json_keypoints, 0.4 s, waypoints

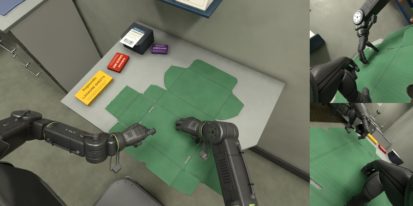R 496 -69 12, 1 2 -100, 0 100 2, 76, tips 13 -6 104, 17 83 105, 3 83 104, -10 83 102, -23 83 88. L 386 39 43, 34 -14 -93, -86 35 -37, 30, tips 13 -10 91, 13 -68 91, 5 -37 63, -8 -34 56, -18 -33 50. Base. Camera 267 -164 751, 32 34 -89, 61 -79 -8
{"right": {"points": [493.8, -71.4, 132.4, 495.5, -116.8, 11.3, 495.7, -20.6, 13.5], "thumb": [12.6, -6.0, 104.2], "index": [17.1, 82.9, 105.3], "middle": [3.5, 82.9, 103.8], "ring": [-10.5, 83.2, 102.3], "little": [-23.1, 83.0, 88.4]}, "left": {"points": [345.1, 55.8, 154.7, 364.7, 47.3, 34.0, 407.8, 29.7, 52.6], "thumb": [13.1, -9.9, 90.7], "index": [12.9, -68.4, 91.2], "middle": [5.4, -36.8, 62.8], "ring": [-8.3, -33.9, 55.7], "little": [-18.0, -32.8, 50.4]}, "base": [0.0, 0.0, 0.000]}

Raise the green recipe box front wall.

{"right": {"points": [494.6, -71.0, 117.8, 494.9, -116.9, -2.4, 494.8, -24.2, -2.0], "thumb": [12.8, -1.6, 104.0], "index": [18.0, 82.8, 106.1], "middle": [2.8, 83.4, 106.0], "ring": [-10.5, 83.4, 102.3], "little": [-23.0, 82.5, 88.7]}, "left": {"points": [323.3, -54.5, 156.5, 343.0, -63.4, 35.9, 385.7, -81.1, 54.4], "thumb": [12.5, -10.4, 90.8], "index": [12.7, -67.9, 91.6], "middle": [5.4, -36.8, 63.1], "ring": [-8.7, -34.1, 55.3], "little": [-17.1, -32.8, 50.5]}, "base": [0.1, -0.1, 0.000]}
